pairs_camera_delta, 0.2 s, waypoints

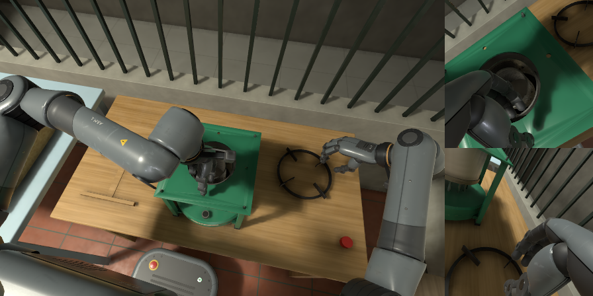R 337 48 710, -19 46 87, -69 -69 22, 30, tips 17 24 124, 26 70 125, 6 71 125, -15 71 121. L -42 87 575, 0 85 52, -15 52 -84, 33, tips 17 -22 124, 26 -72 124, 6 -72 124, -13 -40 65. Base. Camera 1520, 1 -49 -87

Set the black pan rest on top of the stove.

R: position x=+15 y=-13 z=+50 rotation rx=-1.0 ry=+5.3 rz=+7.9 grip=-5 thumb thumb_x=+0 thumb_y=+1 thumb_z=+0 index index_x=+0 index_y=-2 index_z=+0 middle middle_x=+0 middle_y=-3 middle_z=+0 ring ring_x=+0 ring_y=-3 ring_z=+0 | L: position x=-1 y=-12 z=-15 grip=-4 thumb thumb_x=+0 thumb_y=-2 thumb_z=+1 index index_x=+0 index_y=+3 index_z=+1 middle middle_x=+0 middle_y=+2 middle_z=+1 ring ring_x=+0 ring_y=+0 ring_z=+1
